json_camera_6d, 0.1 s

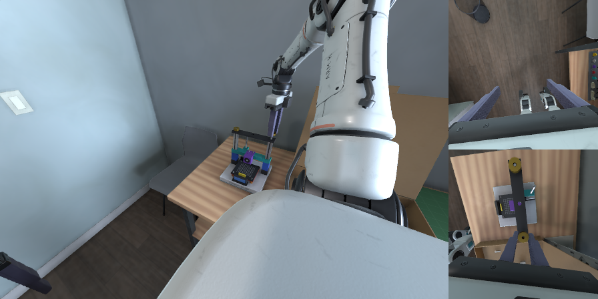R 216 -78 665, 1 83 56, 69 -41 60, 28. L -402 312 253, 0 82 57, 50 -49 72, 128. Base. Head -60 34. Camera 593, 0 -82 -57
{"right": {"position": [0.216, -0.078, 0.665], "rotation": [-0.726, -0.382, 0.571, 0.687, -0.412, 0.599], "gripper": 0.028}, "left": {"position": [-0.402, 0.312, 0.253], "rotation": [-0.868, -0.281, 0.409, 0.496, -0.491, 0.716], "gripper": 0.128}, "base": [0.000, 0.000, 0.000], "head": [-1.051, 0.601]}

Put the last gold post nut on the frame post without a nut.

{"right": {"position": [0.215, -0.077, 0.666], "rotation": [-0.727, -0.382, 0.571, 0.687, -0.412, 0.599], "gripper": 0.018}, "left": {"position": [-0.402, 0.312, 0.253], "rotation": [-0.868, -0.281, 0.409, 0.496, -0.491, 0.716], "gripper": 0.128}, "base": [0.000, 0.000, 0.000], "head": [-1.049, 0.601]}
